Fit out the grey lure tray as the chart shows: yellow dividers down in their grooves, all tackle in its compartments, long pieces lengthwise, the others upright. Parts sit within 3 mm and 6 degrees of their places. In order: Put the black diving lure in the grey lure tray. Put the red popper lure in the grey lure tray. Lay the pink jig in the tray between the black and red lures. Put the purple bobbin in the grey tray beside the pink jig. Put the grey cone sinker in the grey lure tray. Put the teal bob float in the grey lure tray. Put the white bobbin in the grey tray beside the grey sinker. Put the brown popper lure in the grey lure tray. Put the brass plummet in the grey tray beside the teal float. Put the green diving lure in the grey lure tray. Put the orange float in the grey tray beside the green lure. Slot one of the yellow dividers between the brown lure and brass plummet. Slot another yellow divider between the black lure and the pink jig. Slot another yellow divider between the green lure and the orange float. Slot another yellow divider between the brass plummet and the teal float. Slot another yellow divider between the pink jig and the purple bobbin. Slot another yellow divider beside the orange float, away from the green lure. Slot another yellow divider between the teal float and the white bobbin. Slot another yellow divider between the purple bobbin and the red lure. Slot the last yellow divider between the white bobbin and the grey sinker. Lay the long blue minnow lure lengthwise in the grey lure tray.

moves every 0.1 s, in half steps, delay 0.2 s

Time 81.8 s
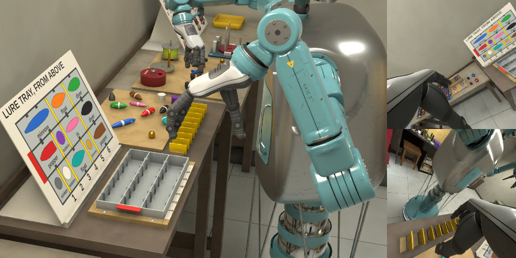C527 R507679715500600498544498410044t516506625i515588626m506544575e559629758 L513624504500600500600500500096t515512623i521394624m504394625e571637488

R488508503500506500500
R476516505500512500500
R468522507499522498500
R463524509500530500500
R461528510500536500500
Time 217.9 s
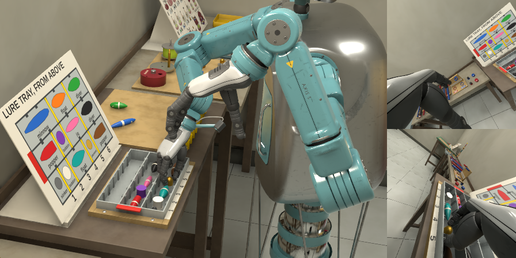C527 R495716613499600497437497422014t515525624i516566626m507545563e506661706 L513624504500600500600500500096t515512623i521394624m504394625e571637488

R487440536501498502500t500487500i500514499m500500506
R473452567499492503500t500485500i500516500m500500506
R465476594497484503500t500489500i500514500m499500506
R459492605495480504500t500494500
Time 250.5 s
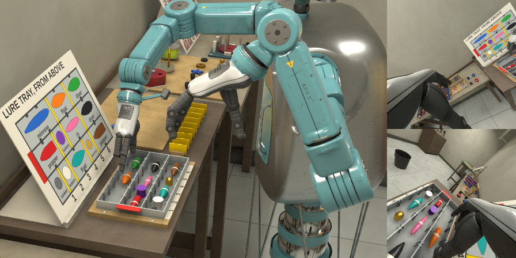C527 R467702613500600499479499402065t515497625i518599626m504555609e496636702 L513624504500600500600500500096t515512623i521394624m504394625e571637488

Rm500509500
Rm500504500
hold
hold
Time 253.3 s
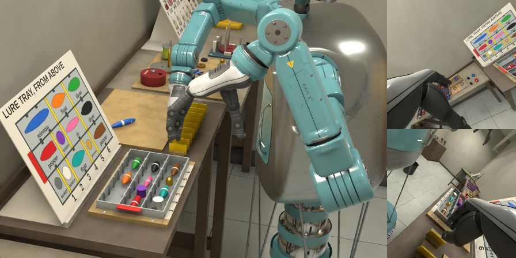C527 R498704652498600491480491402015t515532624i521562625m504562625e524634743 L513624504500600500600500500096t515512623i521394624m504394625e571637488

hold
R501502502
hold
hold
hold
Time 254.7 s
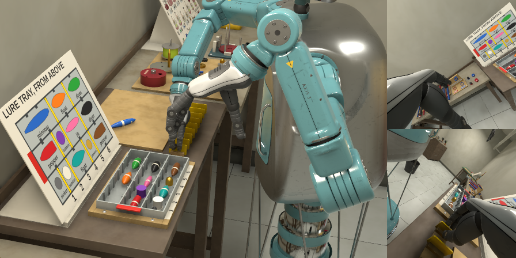C527 R499712654499600492480491402010t515534624i521559625m504560625e525638744 L513624504500600500600500500096t515512623i521394624m504394625e571637488

R500500500
Rt500505500i500494500m500495500
Rt500504500i500495500m500495500
Rt500501499i500498499m500500499
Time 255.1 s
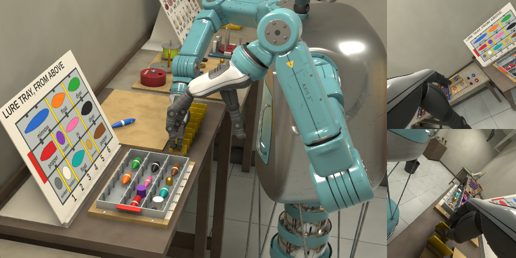C527 R499712654498600492480491402001t515539624i521555626m504556625e525638744 L513624504500600500600500500096t515512623i521394624m504394625e571637488

Rt501506498i499496498m500499499
Rt501511495i499494496m500498498
Rt501512496
R500498500i500493497m500496498
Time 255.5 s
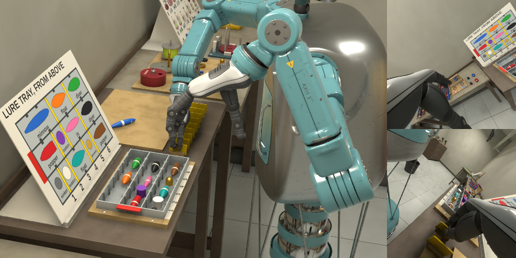C527 R499712654498600492480491402000t515539624i521553626m504554625e525638744 L513624504500600500600500500096t515512623i521394624m504394625e571637488

R500490500
R500480500
R500472500i499492497
R500466496
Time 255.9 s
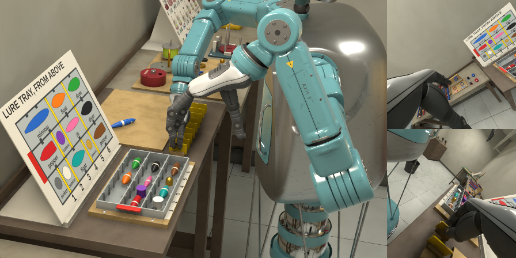C527 R499712654499600492480491402000t515541624i521554625m504554625e525637744 L513624504500600500600500500096t515512623i521394624m504394625e571637488

R498456473
R495450446e461484473
R495462420500502500500e438494450
R492478402e425508429
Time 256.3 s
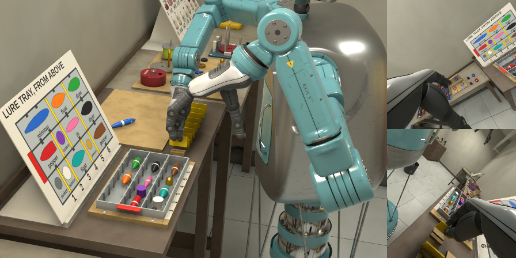C527 R499704652498600491480491402000t515541624i521553625m504554625e525635744 L513624504500600500600500500096t515512623i521394624m504394625e571637488

R491494393e425518416
R492502395
R494510412
R495516435
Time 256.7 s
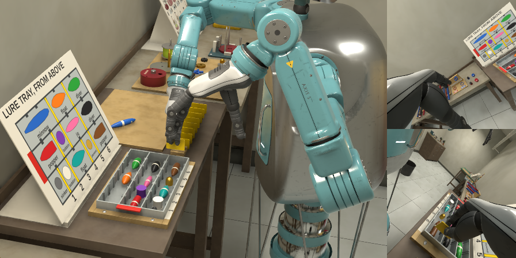C527 R497699633499600492479492403000t515541624i521553625m504554625e510635730 L513624504500600500600500500096t515512623i521394624m504394625e571637488

R496520465
R499520487
R499514498
hold
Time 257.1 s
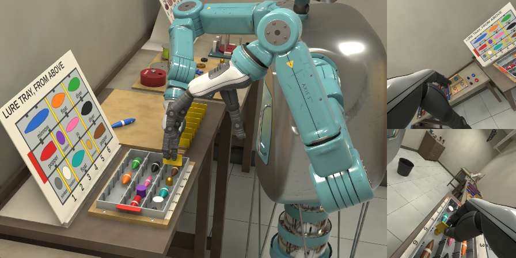C527 R496702618499600492479492403000t515541624i521553625m504554625e503641717 L513624504500600500600500500096t515512623i521394624m504394625e571637488

hold
R501500502
hold
hold
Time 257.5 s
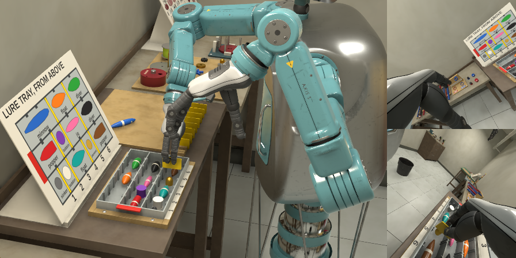C527 R496703618498600492479491403000t515541624i521553625m504554625e503642716 L513624504500600500600500500096t515512623i521394624m504394625e571637488

hold
R503502501501502502500
R503504503502504504500
R503504503
hold
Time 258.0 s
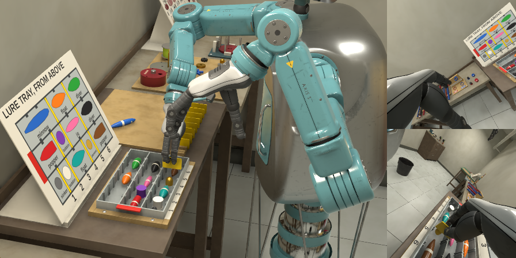C527 R496704618498600492479492403000t515541624i521553625m504554625e503642717 L513624504500600500600500500096t515512623i521394624m504394625e571637488

R500504500
R500506500
R500508500
R500510500
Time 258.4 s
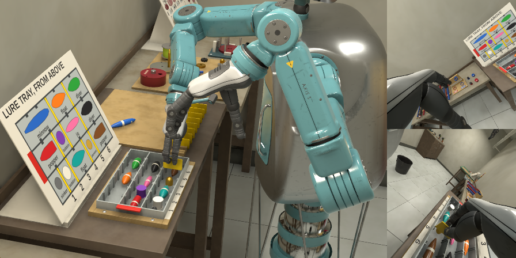C527 R496704619496600492477492403000t515541624i521553625m504554625e503643717 L513624504500600500600500500096t515512623i521394624m504394625e571637488

R500508500
hold
hold
R500500500
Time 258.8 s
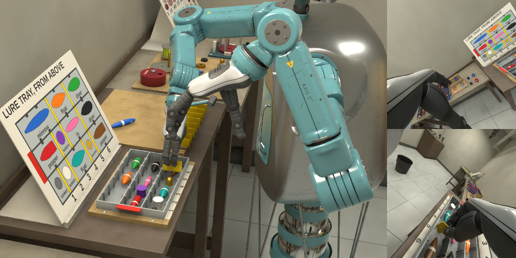C527 R496706619496600492478492403000t515541624i521553625m504554625e504644717 L513624504500600500600500500096t515512623i521394624m504394625e571637488

R499498498
R499502498
R500504500
hold
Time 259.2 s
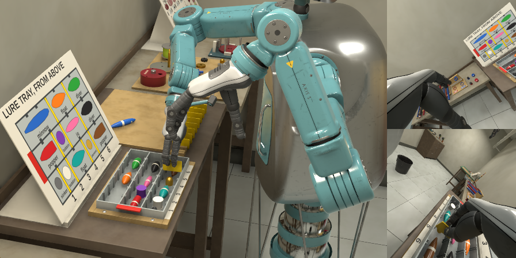C527 R496706618497600492478492403000t515541624i521553625m504554625e503644717 L513624504500600500600500500096t515512623i521394624m504394625e571637488

hold
R500500500
hold
hold
R500512500
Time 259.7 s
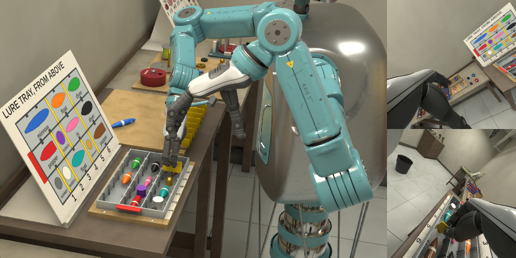C527 R496706618497600492478492403000t515541624i521553625m504554625e503645717 L513624504500600500600500500096t515512623i521394624m504394625e571637488

R500522500
R500526500
R500522500
R500512500
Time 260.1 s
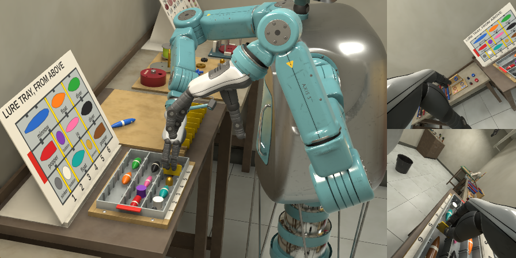C527 R496709618496600492478492403000t515541624i521553625m504554625e504646716 L513624504500600500600500500096t515512623i521394624m504394625e571637488

hold
hold
Rt501508497i500495498m500497499
Rt500503499i500498499m500499499
Rt500499500i500501500m500501500
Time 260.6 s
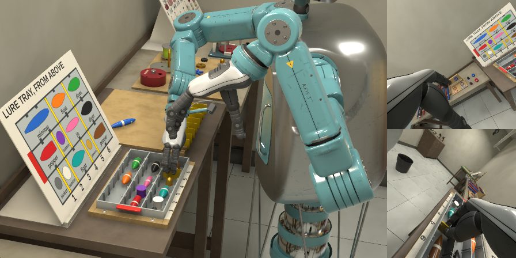C527 R496711618496600492478492403000t515541624i521553625m504554625e504648716 L513624504500600500600500500096t515512623i521394624m504394625e571637488

Rt500499500i500501500m500501500
Rt500498500i500502500m500502500
Rt500498500i500502500m500503500
Rt500495500i500504500m500505500
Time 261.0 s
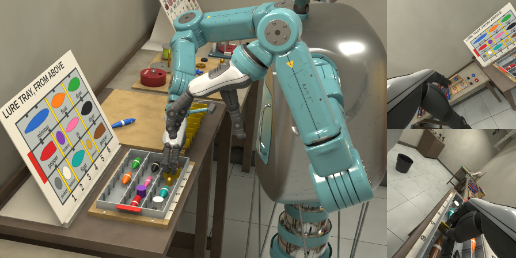C527 R496711618496600492478492403001t515539624i521555625m504556625e504648716 L513624504500600500600500500096t515512623i521394624m504394625e571637488

Ri500504500m500503500
Rm500502500
Ri500502500
R500498500t501499500
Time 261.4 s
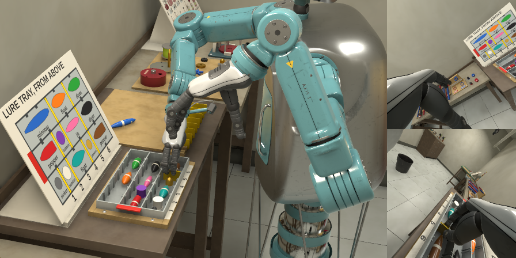C527 R496711618496600492478492403010t515535624i521559625m504560625e504648716 L513624504500600500600500500096t515512623i521394624m504394625e571637488

R500488500
R501478502
R505482513
R510494524
R508506519
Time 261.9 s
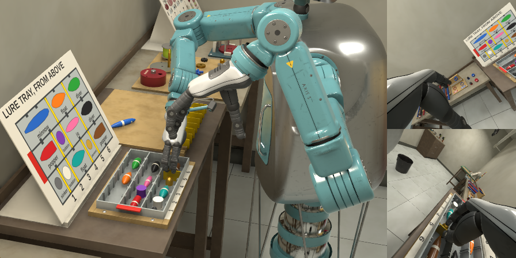C527 R496709618496600492478492403012t515534624i521560625m504560625e504647717 L513624504500600500600500500096t515512623i521394624m504394625e571637488

R503512507
hold
hold
hold
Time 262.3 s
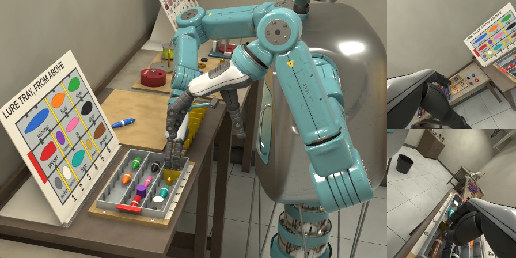C527 R498709622497600492477492403012t515533624i521560625m504560625e506647720 L513624504500600500600500500096t515512623i521394624m504394625e571637488

R500488504t500498500i500502500m500501500
R501478513e502478514
R503476540i500501500e516468539
R505482569e535464564
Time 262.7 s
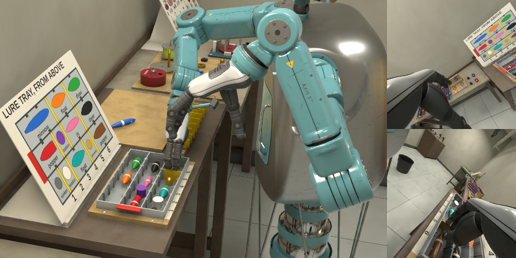C527 R498709622497600492477492403012t515533624i521561625m504561625e506646720 L513624504500600500600500500096t515512623i521394624m504394625e571637488

R506490593499498498500e552462580
R508498603e564462582
R508500605
R509500600499498498500
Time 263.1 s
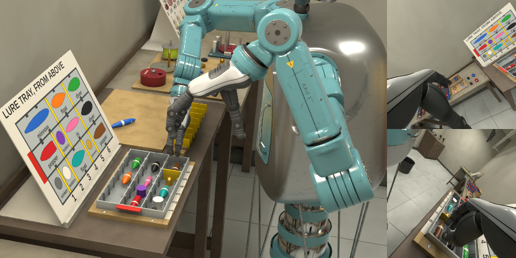C527 R498705635497600492478491403015t515532624i521562625m504561625e513639732 L513624504500600500600500500096t515512623i521394624m504394625e571637488

R507500586
R504502568
R504502546
R501500528
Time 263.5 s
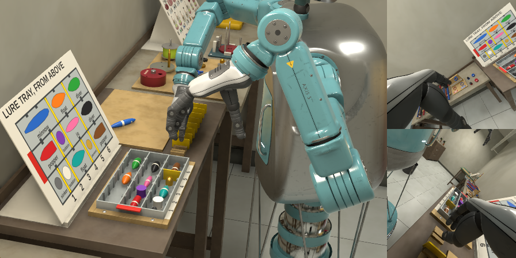C527 R500705656497600491479490403015t515532624i521562625m504561625e528633747 L513624504500600500600500500096t515512623i521394624m504394625e571637488

R501500513
hold
hold
hold
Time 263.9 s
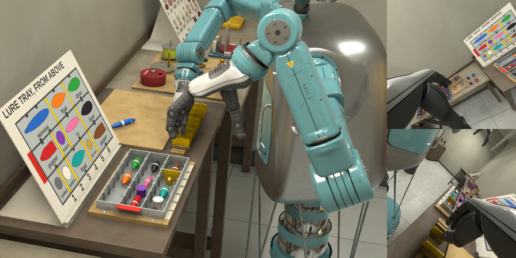C527 R501705663498600491479490403015t515532624i521562625m504561625e535632750 L513624504500600500600500500096t515512623i521394624m504394625e571637488

hold
R499516498502500499500
R497532499t500502500i500498500m500499500
R497536499t500503500i500499500
R500530500t500507498i500497499m501498499
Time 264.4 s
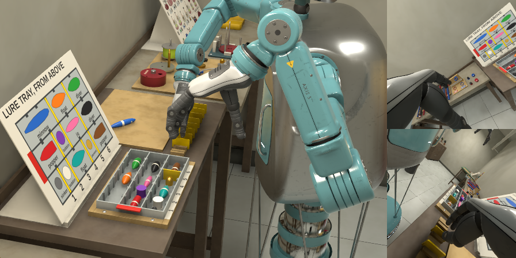C527 R501706663498600492479491403015t515532624i521562625m504561625e534632750 L513624504500600500600500500096t515512623i521394624m504394625e571637488

R500518500t500501500i499500500m501500500
Rt500503500i500498500m500499500
Rt501505499i500496499m500498500
Rt500499501i500500501m500499501
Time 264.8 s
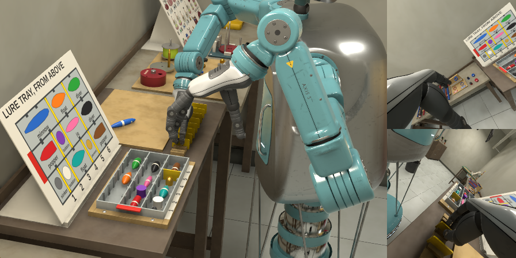C527 R501712663498600492479492403008t515536623i521560625m504560625e532635749 L513624504500600500600500500096t515512623i521394624m504394625e571637488

Rt500502501i500497501m500496501
Rm500496500
Rt500504500i500494499m500494499
Rt500505500i500494500m500494500
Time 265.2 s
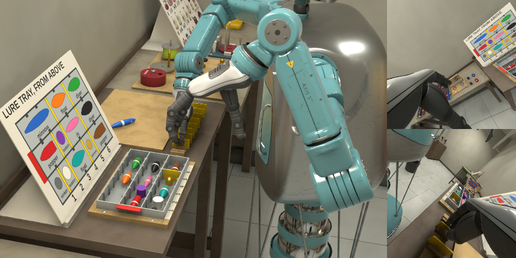C527 R500712663498600492479492403005t515538624i521557626m504557626e532635749 L513624504500600500600500500096t515512623i521394624m504394625e571637488

Rt500503499i500497499m500499500
Rt500508497i500496498m500499499
Rt501512495i499494496m500498497
hold
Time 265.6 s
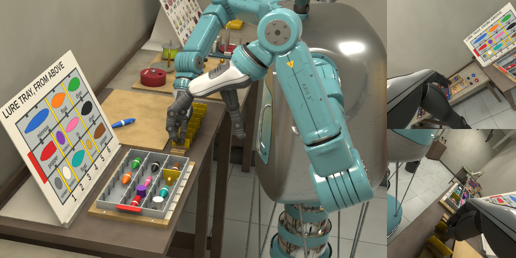C527 R500712663498600492479492403000t515539625i521553626m504554626e532634749 L513624504500600500600500500096t515512623i521394624m504394625e571637488

R500498500t501511496i499492497m500495498
R500490500
R500480500
R500474500e503484503
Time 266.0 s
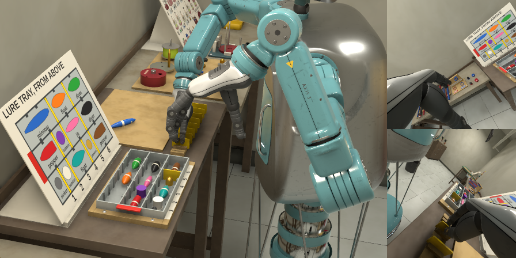C527 R500712663498600492479492403000t515541624i521554625m504554625e532634749 L513624504500600500600500500096t515512623i521394624m504394625e571637488

R498468496
R492458480
R483450457
R472460432
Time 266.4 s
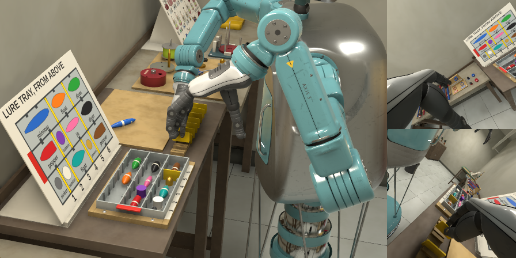C527 R500706662498600492479492403000t515541624i521554625m504554625e533632749 L513624504500600500600500500096t515512623i521394624m504394625e571637488

R462478414
R459492405e414500427
R460498402e419502419
R461502404e428506415
